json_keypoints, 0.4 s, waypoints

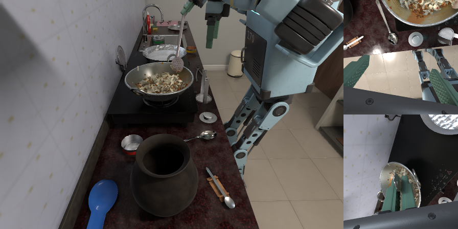R 434 -120 1262, 64 22 -74, -57 -52 -64, 5. L 360 256 1242, 0 1 -100, -35 -93 -1, 108. Base. Camera 520 946 1453, -1 -78 -62, -100 2 -1
{"right": {"points": [357.8, -146.7, 1350.4, 441.3, -114.0, 1269.7, 427.2, -126.9, 1253.7]}, "left": {"points": [360.5, 254.6, 1361.9, 337.5, 196.0, 1241.4, 382.8, 315.4, 1242.4]}, "base": [0.0, 0.0, 0.000]}

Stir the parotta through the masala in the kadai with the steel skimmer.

{"right": {"points": [370.4, -138.3, 1311.8, 452.0, -105.6, 1229.6, 440.9, -116.2, 1216.7]}, "left": {"points": [361.0, 255.9, 1361.5, 338.0, 197.3, 1241.0, 383.3, 316.6, 1241.9]}, "base": [-0.1, -0.1, 0.000]}
